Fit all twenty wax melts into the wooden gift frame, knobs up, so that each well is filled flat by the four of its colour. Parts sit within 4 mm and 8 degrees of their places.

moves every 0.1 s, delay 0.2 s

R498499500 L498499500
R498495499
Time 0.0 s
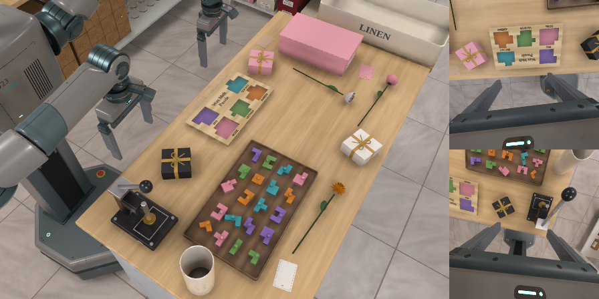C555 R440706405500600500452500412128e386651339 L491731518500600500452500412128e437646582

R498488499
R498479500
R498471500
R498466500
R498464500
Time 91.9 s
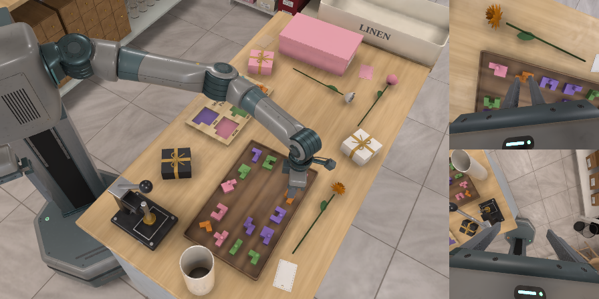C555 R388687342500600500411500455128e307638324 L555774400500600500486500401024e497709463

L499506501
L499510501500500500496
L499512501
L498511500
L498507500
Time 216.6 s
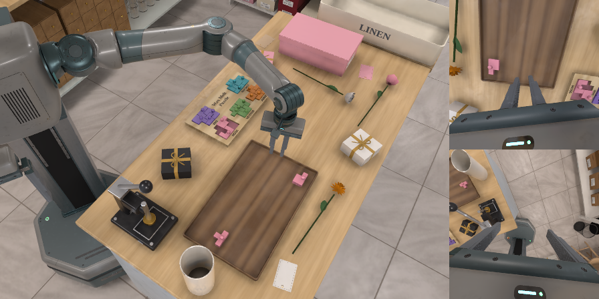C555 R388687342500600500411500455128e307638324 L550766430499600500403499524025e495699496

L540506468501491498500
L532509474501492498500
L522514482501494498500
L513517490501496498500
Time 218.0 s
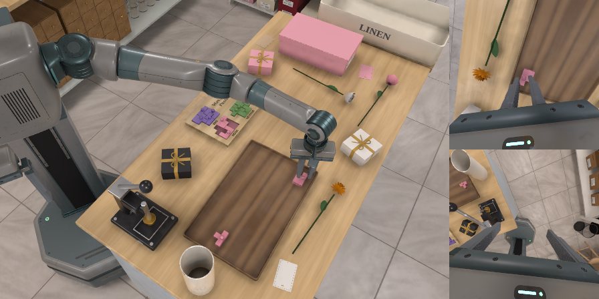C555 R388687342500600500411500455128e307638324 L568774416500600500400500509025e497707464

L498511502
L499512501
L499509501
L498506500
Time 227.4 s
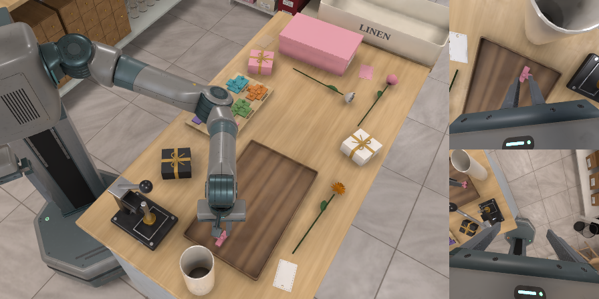C555 R388687342500600500411500455128e307637324 L499773364500600501400500501024e492719447

L499502500
hold
L499499501
hold
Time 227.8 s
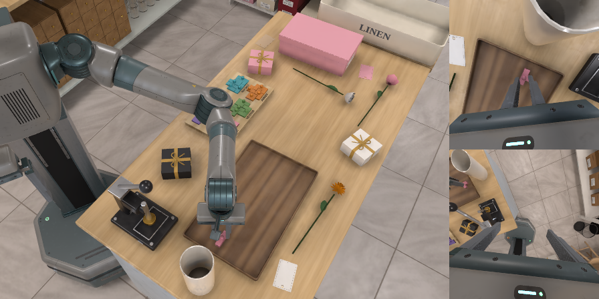C555 R388687342500600500411500455128e307638324 L499774363500600500400500502024e492720447

hold
L498502501
L498507500500500500496
L498511500
L498512500
L499509500
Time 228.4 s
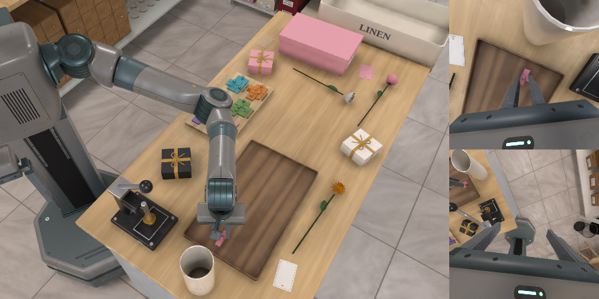C555 R388687342500600500411500455128e307638324 L499776363500600500400500502020e491721447

L499506501
hold
L499501501500500500488
hold
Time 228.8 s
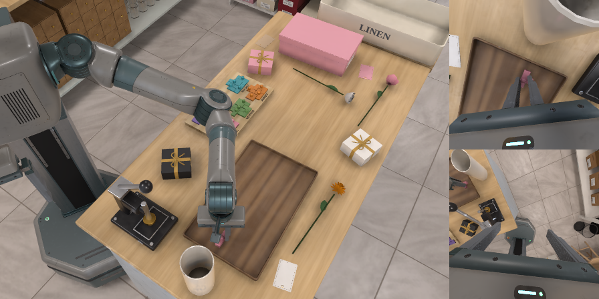C555 R388687342500600500411500455128e307638324 L499779363500600500400500502020e491722448

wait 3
L498499500500500500495
hold
hold
L499492500
L499484501
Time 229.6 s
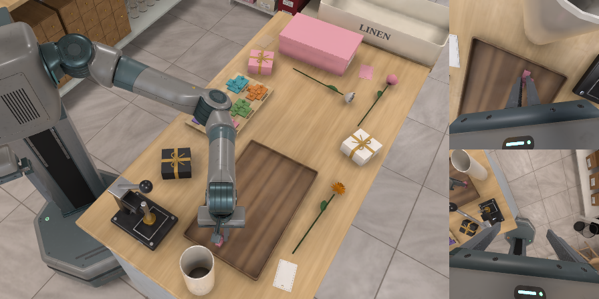C555 R388687342500600500411500455128e307638324 L499779363500600500400500502012e491722448

L499471501500497500500
L498459503500493500500
L498449511500487500500e508474504
L498444522500481500500e513462517
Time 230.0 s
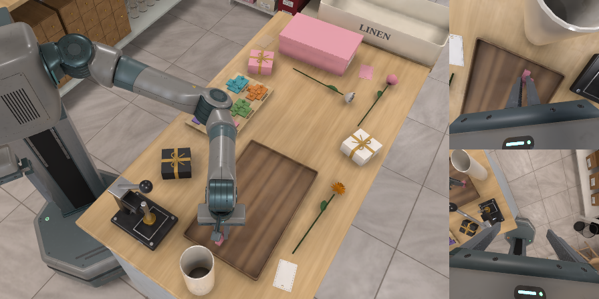C555 R388687342500600500411500455128e307638324 L499772363500600500400500499012e492720447

L498452540500477500500e515462535
L498464554500475500500e513470549
L497479565500475501500
L497490570500475501500
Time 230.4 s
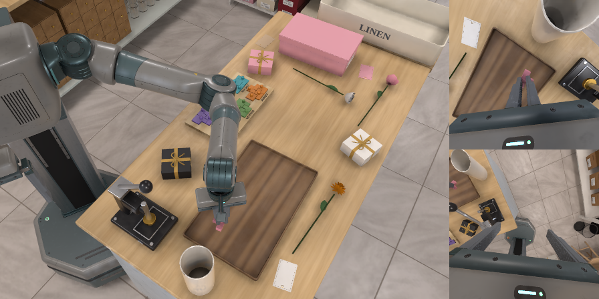C555 R388687342500600500411500455128e307638324 L499757373501600500403501476012e496708457

L497496573501474501500
L497498574501474501500
L497499573501474501500
L497499573501474500500
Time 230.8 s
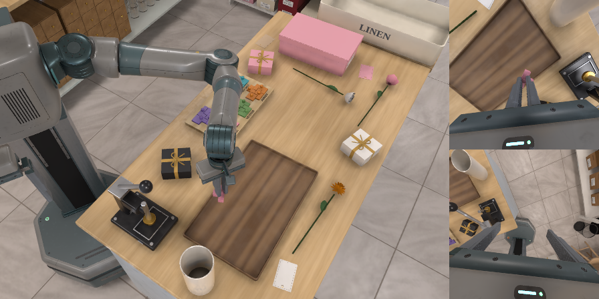C555 R388687342500600500411500455128e307638324 L498755396500600500413500450012e497703480

L496499573500474500500
L496498573500475500500
L497498573500475500500
L497498573500475501500
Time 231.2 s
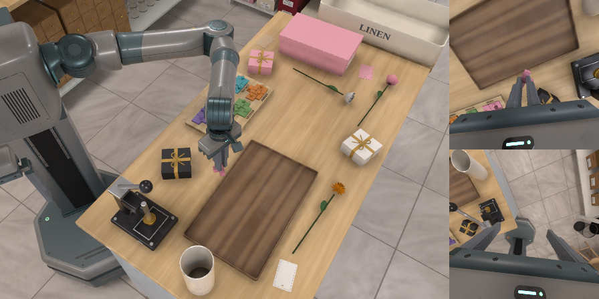C555 R388687342500600500411500455128e307638324 L498755419501600500431500427012e493693504

L497498573500474501500
L497498573500474500500
L497499572500475500500
L497502570500475500500e458460545
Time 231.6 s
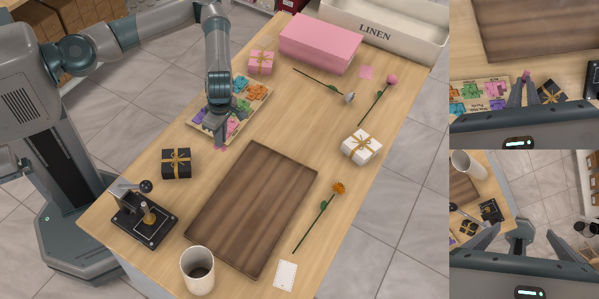C555 R388687342500600500411500455128e307638324 L497755442500600500455500411012e482676526

L497510563500477500500
L498519554501478500500
L498528540501481500500
L498533527501484500500
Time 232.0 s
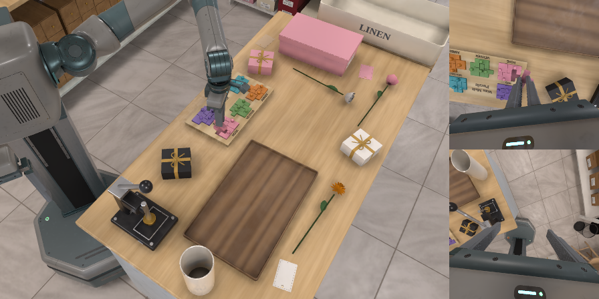C555 R388687342500600500411500455128e307638324 L497758463500600500480500402012e469664539

L498532515500487500500
L498527508500491500500
L499520503
L499514502
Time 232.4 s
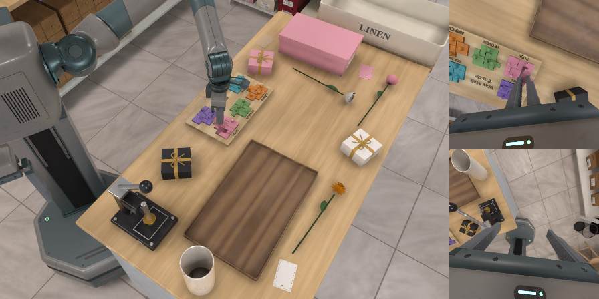C555 R388687342500600500411500455128e307638324 L497768470500600500496500400012e467663540

hold
hold
L498500500
hold
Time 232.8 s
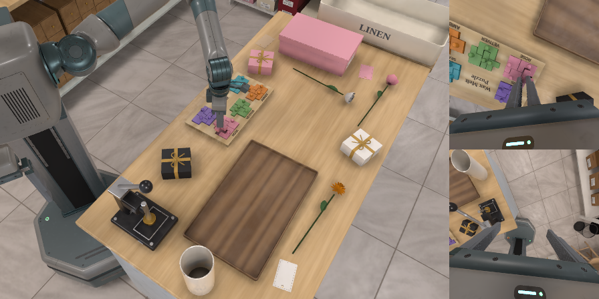C555 R388687342500600500411500455128e307638324 L497772470500600500497500400012e468664540

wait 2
L499500501
L499502501
L499504501
L499506501
L499506501
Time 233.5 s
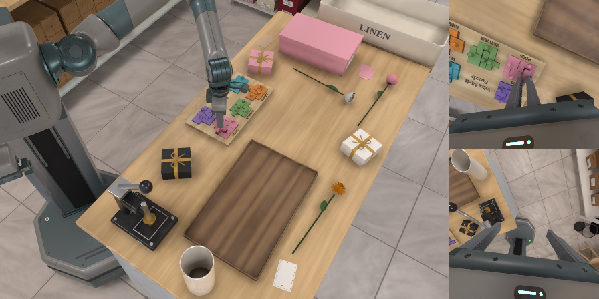C555 R388687342500600500411500455128e307638324 L497773470500600500497500400012e469664539

L499506501
L499506501
L499507501
L499507500
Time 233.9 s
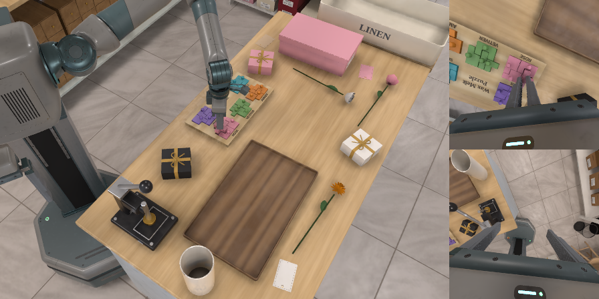C555 R388687342500600500411500455128e307638324 L497775470500600500497500400012e470665539

L498507500
L498506500
L498505501
L499503501
